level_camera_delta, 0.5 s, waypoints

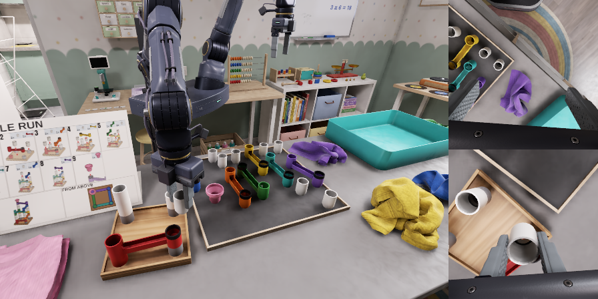R -101 378 416, 0 100 1, 87 0 -50, 35. L 223 119 984, 0 100 0, 56 0 83, 110. Base. Camera 1298, 0 50 87, 100 -1 0

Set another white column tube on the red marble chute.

R392490444500490500495 L500500500 B500500500
